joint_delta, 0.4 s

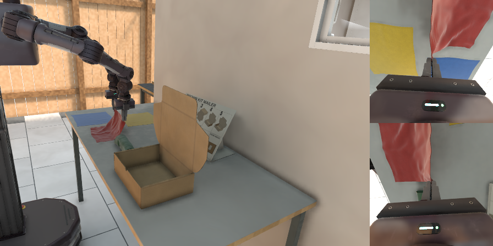R joints 73 22 -104 63 -59 1 41, 546 -115 924, 0 15 -99, 100 1 0, 2. L joints 83 7 -128 60 -57 9 59, 546 114 925, 0 10 -99, -100 0 0, 2. Torso joints 922. Base. Camera 137 -1573 1461, 46 82 -34, 88 -47 6

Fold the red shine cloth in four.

R498491499483502505494498 L495495498485502505494498 B500500500
